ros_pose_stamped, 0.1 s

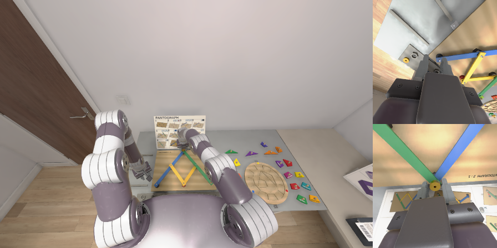R 554 15 58, 0 0 -100, -13 99 0, 35. L 320 256 129, 1 0 -100, 56 -83 0, 32. Base. Camera 23 0 953, 67 -1 -74, -2 -100 0
right_pose: {position: {x: 0.5539, y: 0.0150, z: 0.0583}, orientation: {x: -0.064, y: 0.998, z: 0.000, w: 0.001}}
right_gripper: {position: 0.0354}
left_pose: {position: {x: 0.3204, y: 0.2561, z: 0.1291}, orientation: {x: 0.956, y: 0.293, z: 0.003, w: 0.000}}
left_gripper: {position: 0.0323}
base: {forward: 0.0000, left: 0.0000, turn_left: 0.000}

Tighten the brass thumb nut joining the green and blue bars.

right_pose: {position: {x: 0.5542, y: 0.0149, z: 0.0582}, orientation: {x: 0.045, y: 0.999, z: 0.000, w: 0.001}}
right_gripper: {position: 0.0204}
left_pose: {position: {x: 0.3205, y: 0.2560, z: 0.1292}, orientation: {x: 0.956, y: 0.293, z: 0.004, w: 0.000}}
base: {forward: 0.0001, left: -0.0002, turn_left: 0.000}
